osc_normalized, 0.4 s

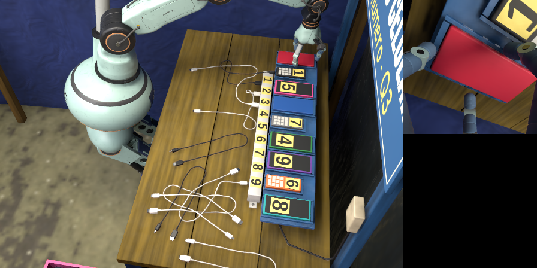R 646 -19 93, 0 0 -100, -95 31 0, 90, tips 0 -53 147, 46 26 147, -46 26 146. Base. Camera 81 -1226 1232, 8 61 -78, 99 -15 -1

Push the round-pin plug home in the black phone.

[-0.007, 0.001, 0.130, 0.000, 0.000, 0.000, -0.26, 0.000, 0.000, 0.000, 0.000, 0.000, 0.000, 0.000, 0.000, 0.000, 0.000, 0.000, 0.000]
